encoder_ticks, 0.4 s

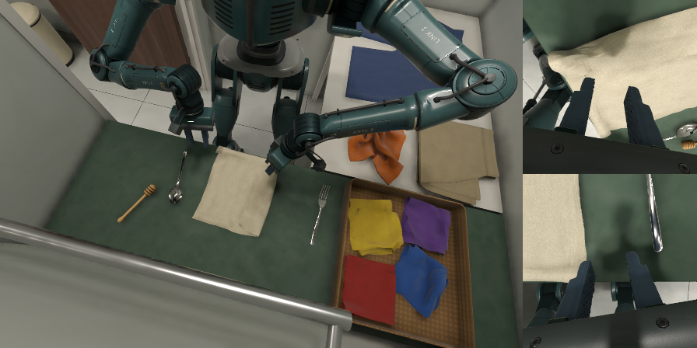R joints 27 38 -56 136 33 -105 63, 319 -129 872, 26 4 -96, 12 -99 -1, 33. L joints 93 44 -120 124 73 -51 139, 358 110 875, 7 -26 -96, 81 -54 21, 32. Torso joints 421. Base. Camera 638 89 1530, -36 -2 -93, -17 99 5
2355,2479,1412,3597,2421,853,2769,33,3111,2548,688,3456,2884,1473,3626,32,421,0,0,2048

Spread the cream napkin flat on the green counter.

2355,2521,1452,3585,2477,875,2736,33,3130,2476,688,3409,2906,1431,3500,35,421,0,0,2048
